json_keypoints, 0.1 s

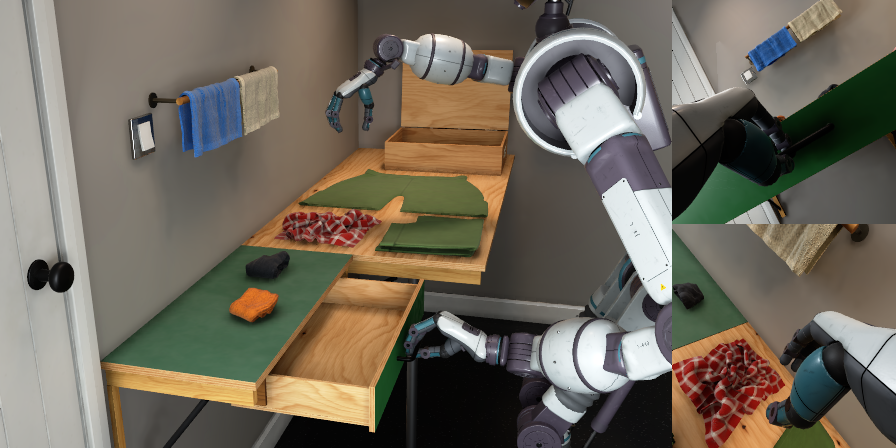R 676 -465 1090, -1 0 -100, 91 42 -1, 60, tips 21 17 153, 30 98 154, 6 98 154. L 361 178 708, 81 -4 -58, -58 4 -82, 0, tips 23 -49 152, 32 -64 154, 6 -63 152. Base. Camera 105 1658 1491, 27 -91 -31, -96 -28 -2
{"right": {"points": [676.5, -465.0, 1209.9, 639.2, -482.3, 1090.2, 712.0, -448.2, 1089.6], "thumb": [21.3, 17.2, 153.2], "index": [29.7, 97.9, 154.2], "middle": [6.1, 98.2, 154.1]}, "left": {"points": [263.3, 182.3, 777.5, 355.3, 178.0, 699.9, 366.8, 177.3, 716.2], "thumb": [22.6, -49.2, 152.2], "index": [31.7, -64.3, 154.1], "middle": [6.2, -62.8, 152.0]}, "base": [0.0, 0.0, 0.000]}

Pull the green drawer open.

{"right": {"points": [675.8, -465.2, 1210.5, 638.7, -482.4, 1090.7, 711.3, -448.4, 1090.2], "thumb": [21.4, 17.0, 153.0], "index": [29.4, 98.1, 154.2], "middle": [6.1, 98.0, 154.1]}, "left": {"points": [254.8, 180.9, 781.3, 346.9, 176.6, 703.9, 358.4, 175.8, 720.2], "thumb": [25.7, -79.4, 138.4], "index": [28.4, -43.6, 144.1], "middle": [6.8, -57.3, 148.4]}, "base": [-0.1, 0.0, 0.000]}
